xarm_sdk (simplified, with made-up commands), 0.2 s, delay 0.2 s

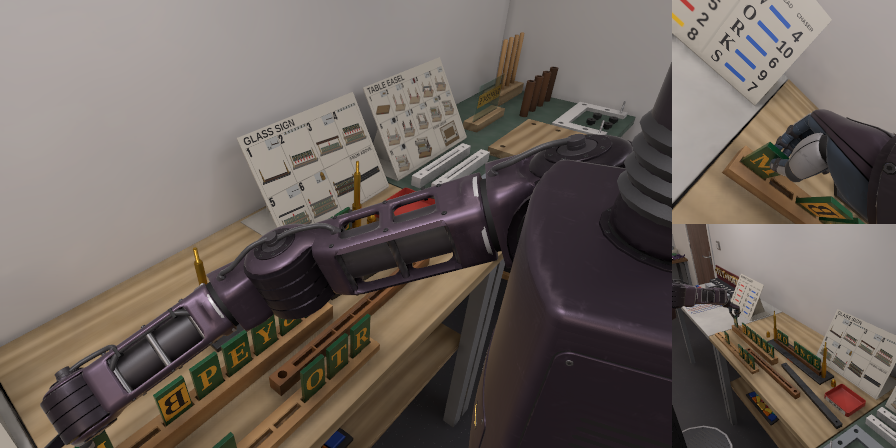R 605 79 113, 0 0 -100, 94 -35 0, 4, tips 13 29 104, 20 45 105, 5 45 105, -8 34 48, -18 34 44. Base. Camera 142 265 729, 32 -75 -58, -92 -38 -1
arm.set_servo_cartesian([604.9, 78.7, 112.7, -179.8, 0.1, 69.8])
arm.set_gripper_position(41)
arm.move_thumb(13.0, 28.9, 104.2)
arm.move_index(20.1, 45.4, 105.0)
arm.move_middle(5.0, 45.3, 105.1)
arm.move_ring(-7.9, 33.9, 48.4)
arm.move_little(-17.7, 34.0, 43.8)
base.move(0.0, 0.0, 0.0)

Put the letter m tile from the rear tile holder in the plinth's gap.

arm.set_servo_cartesian([602.5, 57.8, 173.3, -179.8, 0.1, 69.7])
arm.set_gripper_position(2)
arm.move_thumb(13.9, 39.6, 100.8)
arm.move_index(19.1, 41.3, 103.5)
arm.move_middle(4.6, 40.3, 102.7)
arm.move_ring(-8.4, 35.3, 47.1)
arm.move_little(-17.7, 34.9, 42.9)
base.move(-0.2, -0.1, 0.0)
